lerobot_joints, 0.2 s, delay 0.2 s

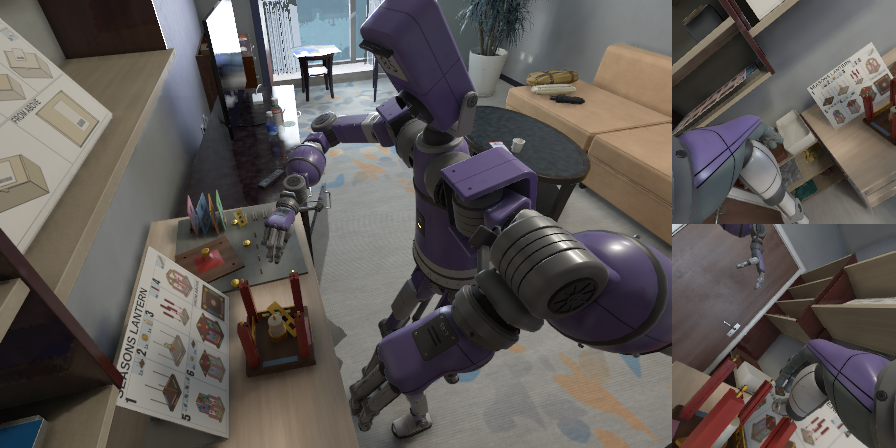R joints 76 56 -87 118 -24 0 86, 439 -8 233, 37 58 -73, 27 68 68, 17, tips 15 31 125, 24 63 125, 6 63 125, -10 40 66. L joints 86 107 -39 103 103 -86 2, 300 500 463, 0 0 -100, -100 0 0, 96, tips 15 12 123, 21 -106 124, 4 -106 125, -13 -107 122. Torso joints 519. Base. Camera 414 689 893, -15 -76 -63, -97 23 -4
{"right_j1.pos": 76.1, "right_j2.pos": 56.5, "right_j3.pos": -87.1, "right_j4.pos": 117.5, "right_j5.pos": -23.6, "right_j6.pos": -0.1, "right_j7.pos": 86.4, "right_grip.pos": 18, "right_thumb_x.pos": 14.8, "right_thumb_y.pos": 30.9, "right_thumb_z.pos": 124.8, "right_index_x.pos": 23.7, "right_index_y.pos": 63.2, "right_index_z.pos": 125.4, "right_middle_x.pos": 6.1, "right_middle_y.pos": 63.1, "right_middle_z.pos": 125.3, "right_ring_x.pos": -10.0, "right_ring_y.pos": 40.2, "right_ring_z.pos": 66.1, "left_j1.pos": 86.0, "left_j2.pos": 107.4, "left_j3.pos": -39.2, "left_j4.pos": 103.1, "left_j5.pos": 103.3, "left_j6.pos": -85.6, "left_j7.pos": 1.8, "left_grip.pos": 100, "left_thumb_x.pos": 15.0, "left_thumb_y.pos": 12.0, "left_thumb_z.pos": 123.1, "left_index_x.pos": 21.1, "left_index_y.pos": -105.7, "left_index_z.pos": 124.2, "left_middle_x.pos": 4.0, "left_middle_y.pos": -106.2, "left_middle_z.pos": 125.3, "left_ring_x.pos": -12.5, "left_ring_y.pos": -106.9, "left_ring_z.pos": 121.5, "t1.pos": 518.7, "forward.pos": 0.0, "left.pos": 0.0, "turn_left.pos": 0.0}

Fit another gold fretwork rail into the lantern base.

{"right_j1.pos": 47.1, "right_j2.pos": 46.8, "right_j3.pos": -58.5, "right_j4.pos": 95.4, "right_j5.pos": -22.8, "right_j6.pos": 31.8, "right_j7.pos": 68.7, "right_grip.pos": 18, "right_thumb_x.pos": 14.8, "right_thumb_y.pos": 30.7, "right_thumb_z.pos": 124.8, "right_index_x.pos": 24.2, "right_index_y.pos": 63.4, "right_index_z.pos": 125.5, "right_middle_x.pos": 6.6, "right_middle_y.pos": 63.6, "right_middle_z.pos": 125.3, "right_ring_x.pos": -10.0, "right_ring_y.pos": 40.2, "right_ring_z.pos": 66.2, "left_j1.pos": 86.0, "left_j2.pos": 107.5, "left_j3.pos": -39.2, "left_j4.pos": 103.1, "left_j5.pos": 103.2, "left_j6.pos": -85.6, "left_j7.pos": 1.7, "left_grip.pos": 100, "left_thumb_x.pos": 15.0, "left_thumb_y.pos": 12.0, "left_thumb_z.pos": 123.1, "left_index_x.pos": 21.1, "left_index_y.pos": -105.7, "left_index_z.pos": 124.2, "left_middle_x.pos": 4.0, "left_middle_y.pos": -106.2, "left_middle_z.pos": 125.3, "left_ring_x.pos": -12.5, "left_ring_y.pos": -106.9, "left_ring_z.pos": 121.5, "t1.pos": 518.6, "forward.pos": 0.0, "left.pos": 0.0, "turn_left.pos": 0.0}
